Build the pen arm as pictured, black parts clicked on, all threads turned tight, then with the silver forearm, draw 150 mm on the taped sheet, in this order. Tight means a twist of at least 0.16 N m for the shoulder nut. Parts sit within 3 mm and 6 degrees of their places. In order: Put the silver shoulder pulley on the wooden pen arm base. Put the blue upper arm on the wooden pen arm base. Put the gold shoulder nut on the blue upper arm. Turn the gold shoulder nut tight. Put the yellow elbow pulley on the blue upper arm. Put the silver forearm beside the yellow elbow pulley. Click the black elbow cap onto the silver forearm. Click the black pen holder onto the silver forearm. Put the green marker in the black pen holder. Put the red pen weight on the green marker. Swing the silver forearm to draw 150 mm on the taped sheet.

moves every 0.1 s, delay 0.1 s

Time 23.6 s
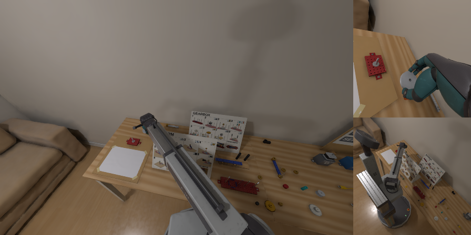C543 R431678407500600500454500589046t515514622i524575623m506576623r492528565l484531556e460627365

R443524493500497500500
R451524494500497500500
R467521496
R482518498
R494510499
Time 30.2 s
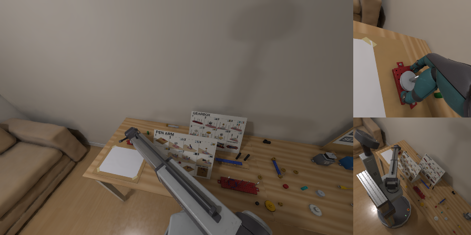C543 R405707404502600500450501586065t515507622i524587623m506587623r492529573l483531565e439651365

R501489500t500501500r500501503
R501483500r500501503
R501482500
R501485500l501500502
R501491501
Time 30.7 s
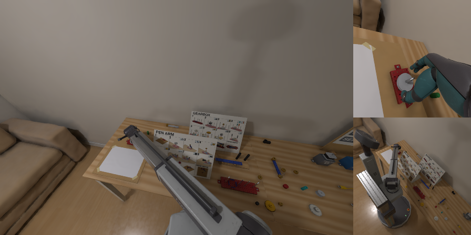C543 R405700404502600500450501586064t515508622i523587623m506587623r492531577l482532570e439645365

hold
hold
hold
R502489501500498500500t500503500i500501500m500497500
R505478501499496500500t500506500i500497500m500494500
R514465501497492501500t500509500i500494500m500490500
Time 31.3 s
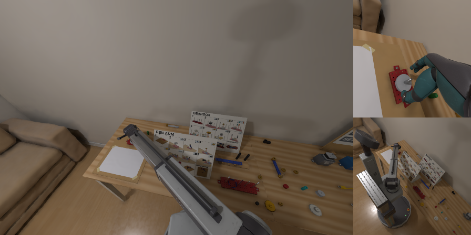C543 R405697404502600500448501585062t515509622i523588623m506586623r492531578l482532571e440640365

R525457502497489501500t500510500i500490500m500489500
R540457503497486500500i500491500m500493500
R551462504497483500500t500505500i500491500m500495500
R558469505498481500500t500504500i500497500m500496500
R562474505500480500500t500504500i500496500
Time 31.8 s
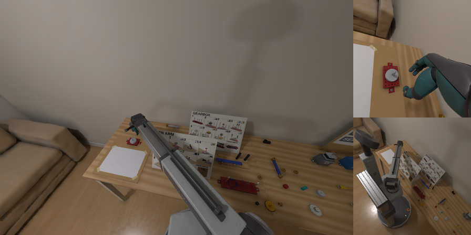C543 R423677405502600496430504571039t515521622i523575623m506574623r492531578l482532571e463623371

R564479504501479500500t500499499i500494499m500496499l500500499
R564481503502479500500t501514496i499488498m500491497r500499496l501500497
R561487502502479501500t499501500i500499500m500501500r499500500l500501500
R556492500502480501500t500508499i500497500m500498500r500500499l501500500
R543495500502484501500t499495502i501505501m500505502r500501502l500501502
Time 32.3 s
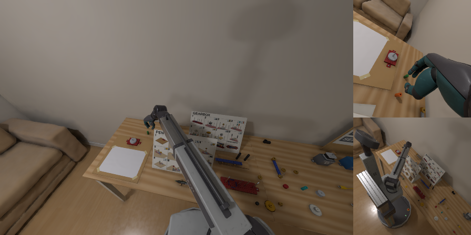C543 R454668406502600500409501541024t515528621i523567622m506568622r491531577l482532569e493616376

R529495501502489500500r500500501
R515497501m500503500
hold
R501500501499500500500
hold
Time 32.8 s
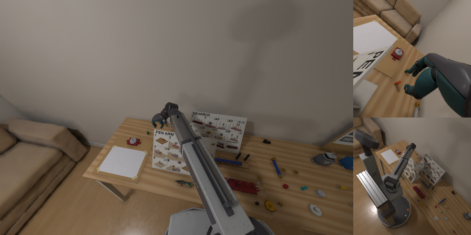C543 R464666407501600503404500528031t515525622i524571623m506571623r491531578l482533570e500615378

hold
R501499500 B500497500
B499490500
B499483500
B498476499
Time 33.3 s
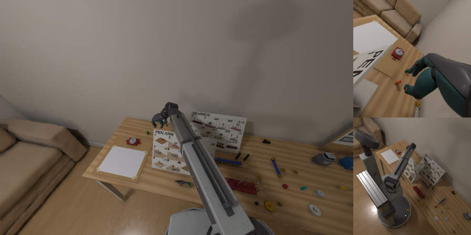C543 R466666406501600502404501528031t515525622i524571623m506571623r491531578l482533570e504615377

B498469499
B497462499
B496456499
B496450499
B496445499
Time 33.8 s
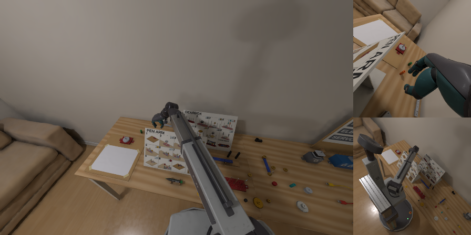C543 R469668404501600502404500529031t515525622i524571623m506571623r491531578l482533570e509618375

B495440498
B495435498
B495432499
B495429499
B494427498
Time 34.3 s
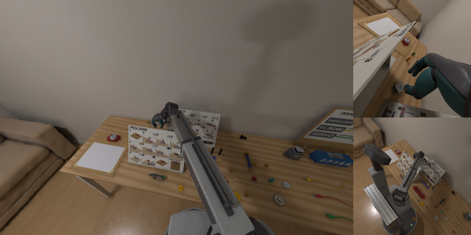C543 R472671401501600503404500529031t515525622i524571623m506571623r491531578l482533570e513620372

R501500500 B494425498
B494424498
B494424498
B494425498
B494426498
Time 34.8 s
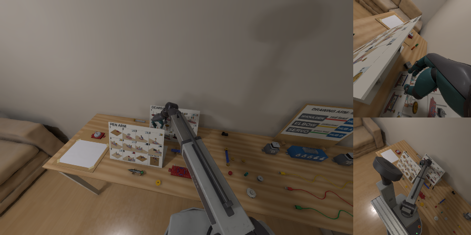C544 R470672402501600503404500529031t515525622i524571623m506571623r491531578l482533570e510621373

B494428498
B495430498
B495434499
B495438499
B495443499
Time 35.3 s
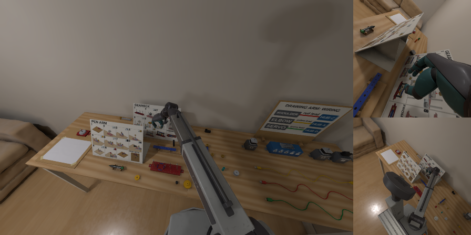C543 R475671401501600502404500529031t515525622i524571623m506571623r491531578l482533570e515621371

B496448499
B497454499
B497460499
B497466499
B498473499
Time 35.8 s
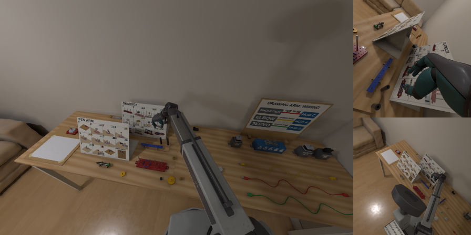C543 R468669403501600503404500529031t515525622i524571623m506571623r491531578l482533570e506618373

B499480499
B499488500
hold
hold
hold
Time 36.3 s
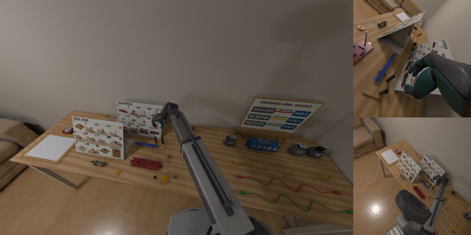C543 R459670403501600503404500530031t515524622i524571623m506571623r491531578l482533570e495620374

hold
hold
R510504498
R520511494500499500500
R534518490500498500500
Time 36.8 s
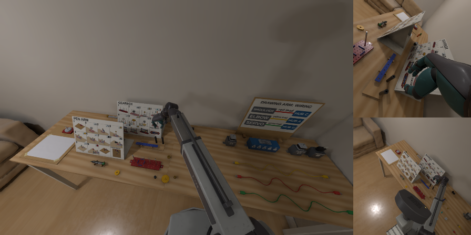C543 R467671403501600503404500529031t515524622i524571623m506571623r491531578l482533570e505621374

R546522487500497500500
R554526484500497500500
R557527483500497500500
R559529482499497500500
R559529483499497499500
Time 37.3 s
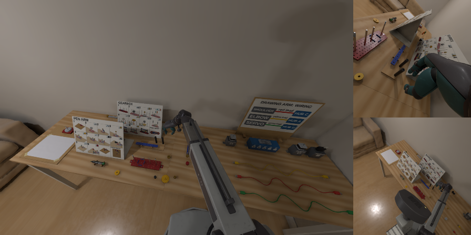C543 R492683396500600503403499524031t515524622i524571623m506571623r491531578l482533570e528632366

R559530483500496499500
R557531484500496499500
R552532485500497499500
R544531488499497499500
R528528493
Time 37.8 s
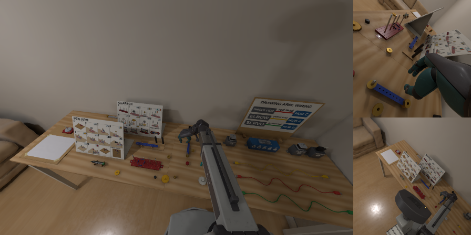C543 R520699387500600504402499518031t515524622i524571623m506571623r491531578l482533570e550645360

R513523497
R504513499
R502504501500500500500
R501500501
hold
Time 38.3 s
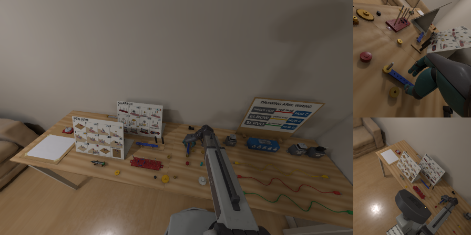C543 R525707386500600503401500517031t515524622i524571623m506571623r491531578l482533570e553650360

hold
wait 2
R499509500t500503500i500497500m500497500
R498518499t501505499m500499500r500500499l501500500
R498522499t501514497i499493499m500495499r500499497l501499498
R500519500t500501500i500499500m500499500r500500499l501500500
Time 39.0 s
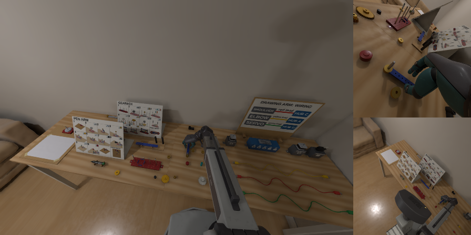C543 R525712385500600503401500517026t515528622i524568623m506570623r491531578l482533570e552655359

R500512500t500504499i500497499m500497499r500500499
Rt500494502i500502501m500500501r500500501
Rl500500501
Rt500495501i500502500
Rt500494501
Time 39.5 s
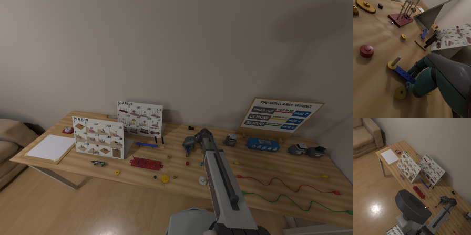C543 R524716385500600503401500517022t515531621i523567623m506568623r492531578l482532570e552658360

Rt500494501
Rt500498501i500497500m500498500
R502500501t500503501m500495500
Ri500496500m500495500
Rt500504500i500495499m500495500
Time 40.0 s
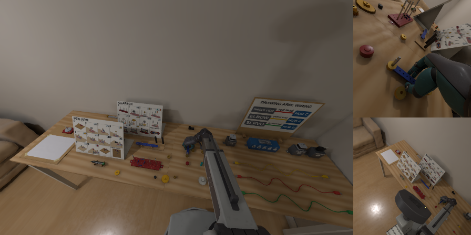C543 R525716385500600503401500517019t515530622i524565623m506565623r492531578l482532570e552657360

Rt500505500i500495499m500499500
hold
Rt500503499i500501500m500498499
Rt501510496i499498500m499493498r500500497l501500498
Rt501517493i499494498m499490496r500499496l502499496
Rt502519492i499491498m499490496r500499496
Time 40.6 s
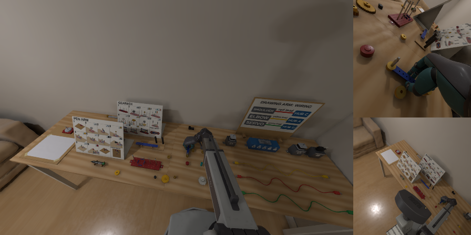C543 R525716385501600503401500517013t516533622i523562623m506561623r492531577l482532569e552658360

Ri499491498m500489496r500499496l502499496
R500500500r500499496l501499496
Rr500499496l501499496
Rr500499496l501499496
Rt502519493m499491496r500499496l501500496
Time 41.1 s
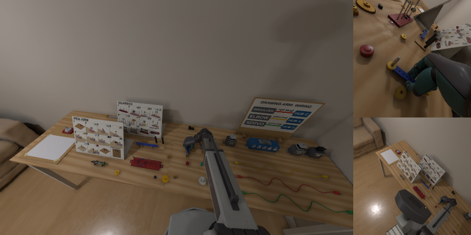C543 R524716385500600503401500517012t516533622i524560622m507560623r492529571l484530562e552658359

Rr500499496
Rr500499496
R501501500r500499496l500501498
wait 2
R501493500r500501498
R501485500500499500500
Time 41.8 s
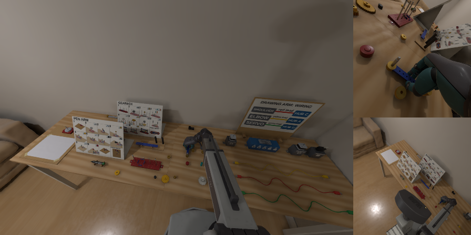C543 R524715385500600503401500517012t515533622i524560622m507560623r492528566l483531557e552657359

R499477502500495500500
R495472505500490500500r499501497
R488465512501484500500
R480460519501478500500
R475456526501473501500
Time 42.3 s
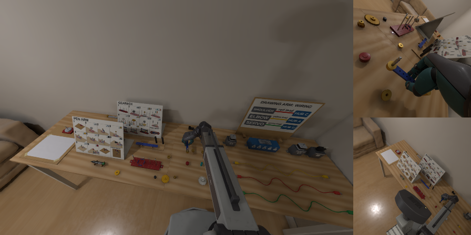C543 R519699389500600504400500495012t515533622i524560622m507560623r492529564l483531557e548644368

R473454529500471501500
R473453531500471500500
R474454532499471500500
R477458529499473500500
R481465525499477500500
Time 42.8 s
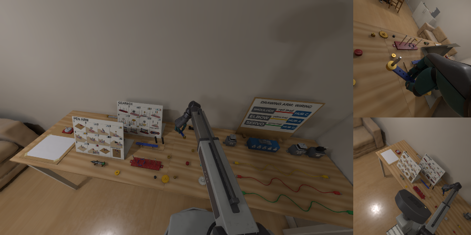C543 R506676404498600503416500446012t515533622i524560622m507560623r492529564l483531557e531624396

R486474518499483500500
R491482512499489500500
R496490506
R500497502500499500500
R501500500500500500500
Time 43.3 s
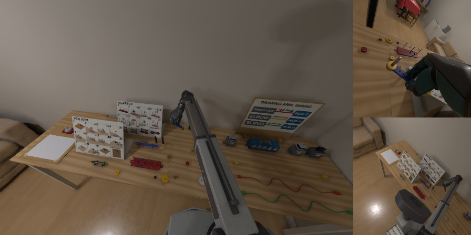C543 R501668410498600502427500432012t515533622i524560622m507560623r492529564l483531557e524617406

hold
hold
B500502500
B500505500
B500510500
B499514500
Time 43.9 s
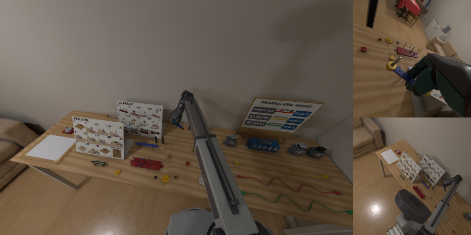C543 R500668410498600502427500432012t515533622i524560622m507560623r492529564l483531557e522618407

B499518499
B499522499
B499526499
B499530500
B499534500
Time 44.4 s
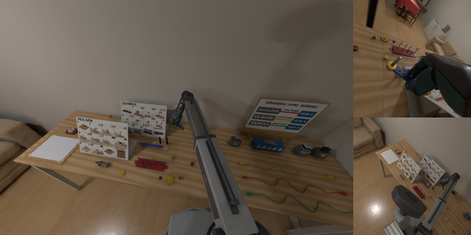C544 R499675410498600502427500432012t515533622i524560622m507560623r492529564l483531557e520624407

B499538499
B499542499
B498545499
B498548499
B498551499
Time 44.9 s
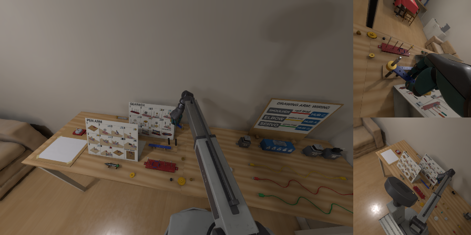C543 R496668409498600502427500432012t515533622i524560622m507560623r492529564l483531557e516618405

B498554499
B498557499
B498559499
B498561498
B498563498
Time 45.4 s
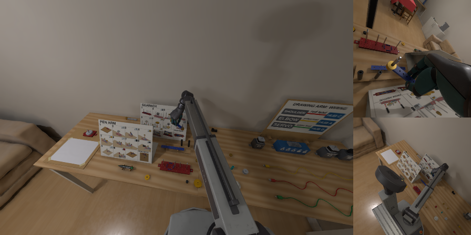C543 R495668412498600502427500432012t515533622i524560622m507560623r492529564l483531557e515618409

B498565499
B498567499
B498568498
B497569498
B497570499
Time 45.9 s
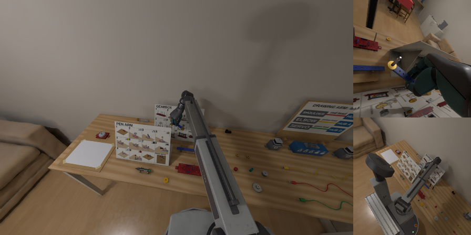C543 R492668408498600502426500432012t515533622i524560622m507560623r492529564l483531557e512618405

B498570499
Rt502518493m499490495 B498571499
B497571498
B497570498
B498570499
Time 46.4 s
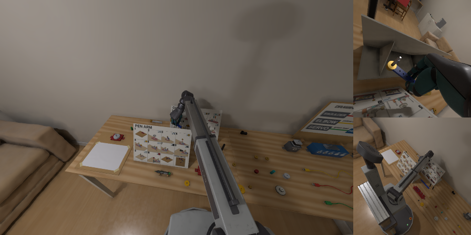C543 R494667410498600502427500432012t516533622i524560622m506560623r492529564l483531557e514617407

B498569499
B498568498
B498567498
B498566499
B497564499
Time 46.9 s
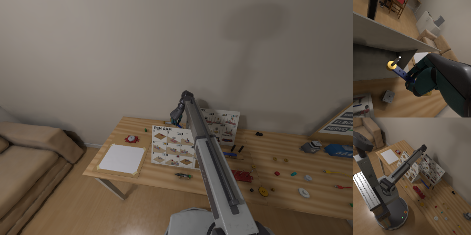C543 R496667411498600502426500432012t516533622i524560622m506560623r492529564l483531557e516617407

B497562499
B498559499
B498557499
B498555498
B498552498
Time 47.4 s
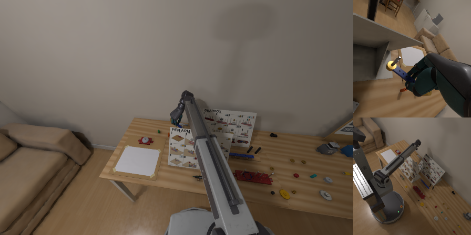C543 R499664407498600502427500432012t516533622i524560622m506560623r492529564l483531557e520614404

B499548499
R502499500 B499545500
B499542499
B498539499
B498535499
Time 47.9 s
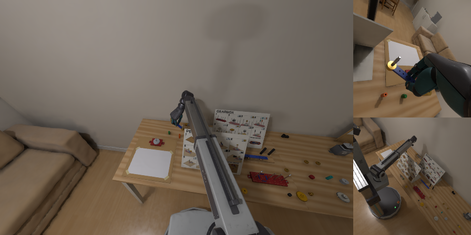C543 R495672407498600502427500432012t516533622i524560622m506560623r492529564l483531557e517622404

B499532499
B499528499
B499523500
B499519500
B500515500
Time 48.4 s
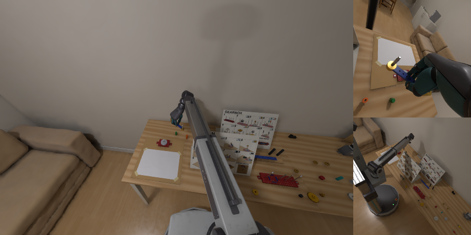C543 R499670411498600502427500432012t516533622i524560622m506560623r492529564l483531557e522620407

Rt501518493 B500511500
B500507500
hold
hold
hold
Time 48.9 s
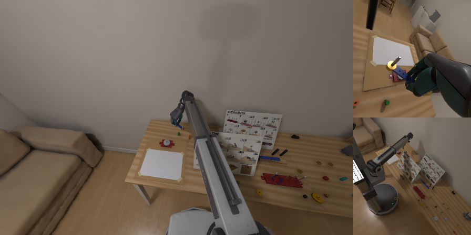C543 R506668412498600502426500432012t515533622i524560622m506560623r492529564l483531557e530618408

R496505496
R489511491500499500500
R482518485500498500500
R476524480500497500500
R472531476500497500500
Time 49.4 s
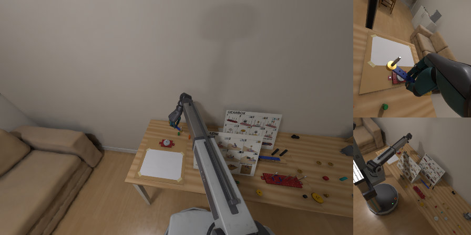C543 R501674407498600502428500431012t515533622i524560622m506560623r492529564l483531557e523624403

R470536475500497501500
R475536479500497501500
R481533484
R489526490500499500500
R496519496500499500500
